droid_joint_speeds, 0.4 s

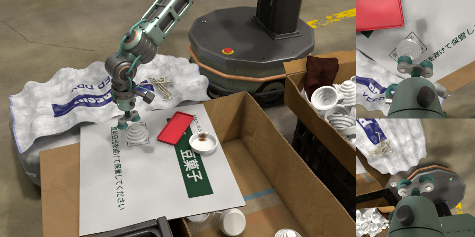R joints 134 -5 68 109 50 -34 27, 383 63 523, 0 0 -100, 0 -100 0, 40. L joints 96 25 -11 42 -13 -53 -76, 644 539 300, 0 0 -100, 87 49 0, 40. Torso joints 160. Camera 706 1392 997, -19 -75 -63, -96 27 -3

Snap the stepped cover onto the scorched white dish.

[0.00, 0.00, 0.00, -0.01, 0.00, 0.00, 0.00, 0.00, -0.10, 0.01, 0.06, -0.14, 0.00, -0.05, 0.01, 0.00, 0.000]
